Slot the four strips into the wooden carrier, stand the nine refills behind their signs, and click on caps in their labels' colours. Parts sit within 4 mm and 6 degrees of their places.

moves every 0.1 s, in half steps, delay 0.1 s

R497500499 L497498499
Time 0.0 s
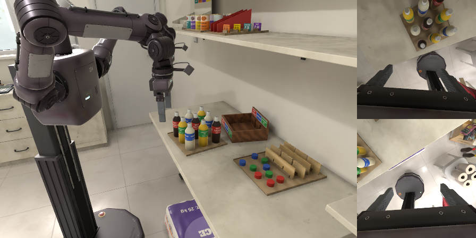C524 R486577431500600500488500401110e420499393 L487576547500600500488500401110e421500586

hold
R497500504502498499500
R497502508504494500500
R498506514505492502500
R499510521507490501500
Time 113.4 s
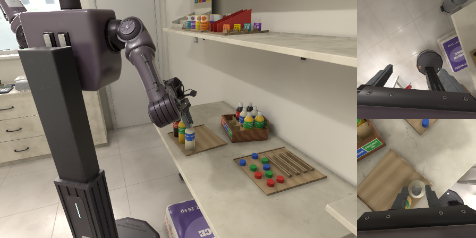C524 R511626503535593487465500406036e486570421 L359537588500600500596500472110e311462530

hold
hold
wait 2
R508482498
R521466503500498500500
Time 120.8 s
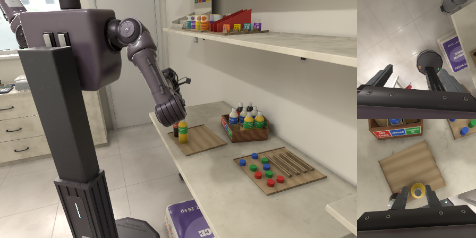C524 R504617521538593503507500400040e490575431 L359537588500600500596500472110e311462530

R494500496
hold
hold
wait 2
R503500496
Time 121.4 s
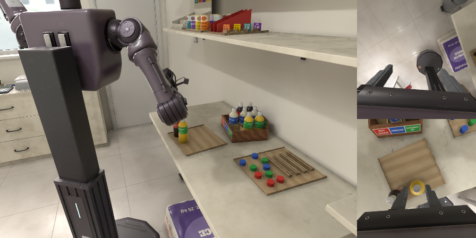C524 R503617521538593503508500400040e492573430 L359537588500600500596500472110e311462530

hold
hold
hold
R500522500
R498544501
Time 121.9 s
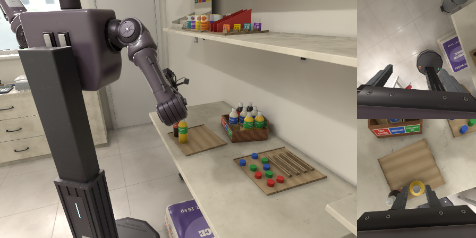C524 R503617521538593503508500400040e492573430 L359537588500600500596500472110e311462530

R500542500
R500528500
R499514498
hold
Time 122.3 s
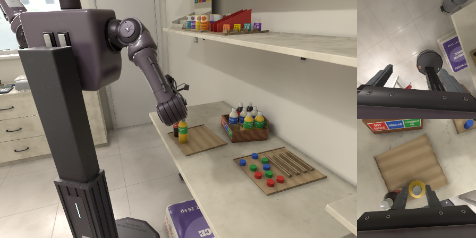C524 R503626521538593503508500400040e491574430 L359537588500600500596500472110e311462530

hold
R499498498501500502460
hold
hold
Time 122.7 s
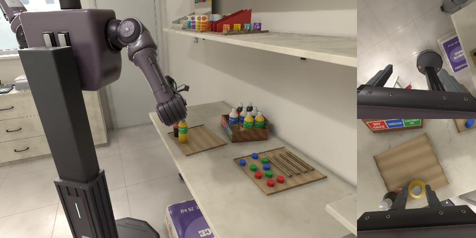C524 R503626521537593503508500400040e491574430 L359537588500600500596500472110e311462530

hold
hold
hold
hold
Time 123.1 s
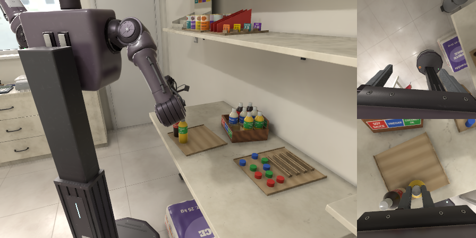C524 R503626521537593503508500400021e490574430 L359537588500600500596500472110e311462530

hold
R510480498
R526462499
R550460503
R575464504501502497500
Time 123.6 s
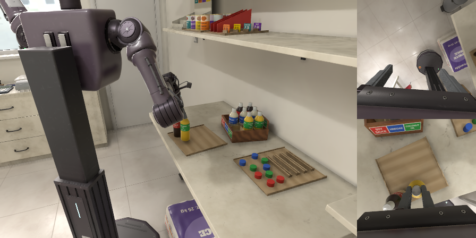C524 R507621521537593503508500400021e488575430 L359537588500600500596500472110e311462530

R594468506501504497500
R605472508500504500500
R607474507500504500500
R607474507
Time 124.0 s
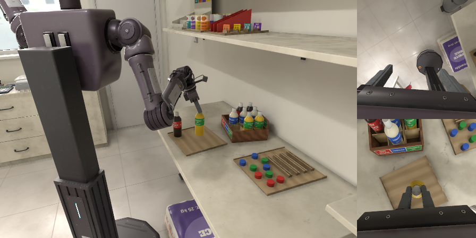C524 R528615523537593502505500400021e479582437 L359537588500600500596500472110e311462530

R607474507501504497500
R607474507
R610474508500504500500
R610478508500504500500
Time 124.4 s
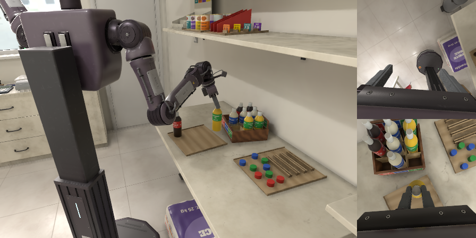C524 R552610525537593501502500400021e480586452 L359537588500600500596500472110e311462530

R605486508501504497500
R598494507
R575498504
R547498502499502498500
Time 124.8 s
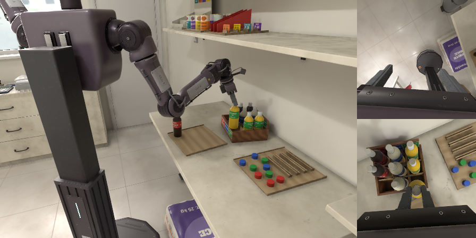C524 R574609526537593500500500400021e489584466 L360537588500600500596500472110e311462530

R522496500
hold
R497496499
hold
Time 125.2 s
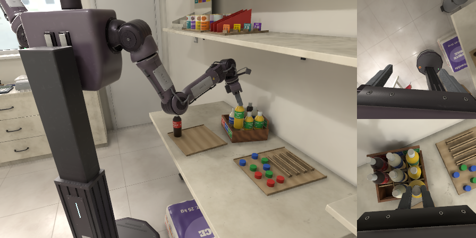C524 R579609527537593499499500400021e493582469 L360537588500600500596500472110e311462530

hold
hold
hold
hold
hold
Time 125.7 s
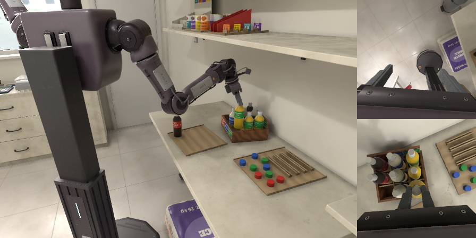C524 R579609527537593499499500400021e493582469 L360537588500600500596500472110e311462530

R493496499502500499500
R490502498503500501500
R492524497
R495546498
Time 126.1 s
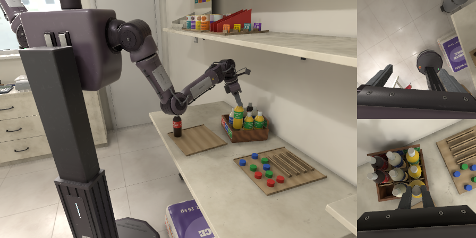C524 R578610527537593501499501400021e492583469 L360537588500600500596500472110e311462530

R497558499
R499556498
R497544499
R497526499
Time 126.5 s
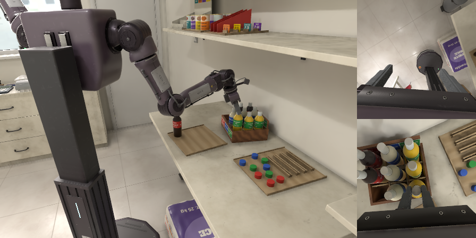C524 R578623527537593500499501400021e489584469 L360537588500600500596500472110e311462530

R496510497
hold
hold
hold
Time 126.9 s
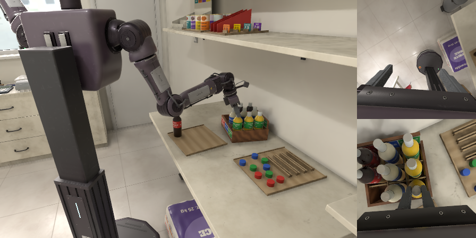C524 R578626527537593501499501400021e489584468 L359537588500600500596500472110e311462530

R497500499500500500515
hold
hold
hold
R499498498
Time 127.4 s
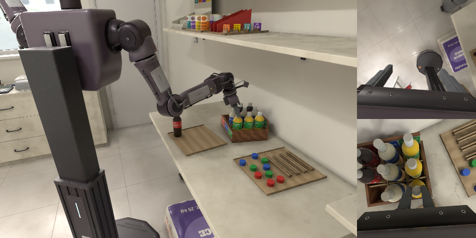C524 R578626527537593500499501400028e489584468 L359537588500600500596500472110e311462530

hold
R498494496
R495478498
R487460500500498500500
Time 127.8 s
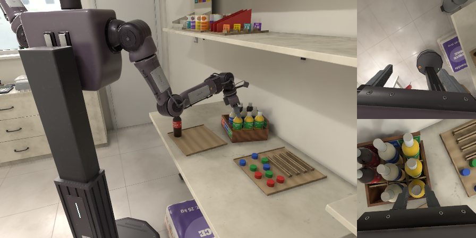C524 R578626527537593501499501400036e489584468 L359537588500600500596500472110e311462530

R468458502500494500500
R447470505500492500504
R420482509500488500500
R400492512500486500500
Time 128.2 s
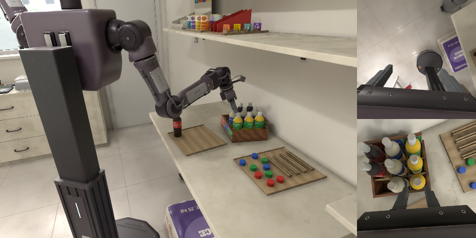C524 R571618528537593502503501400036e486585465 L360537588500600500596500472110e311462530

R391498514500484500500
R389500513500484500500
R391498514500484500500
R391500514500484500500
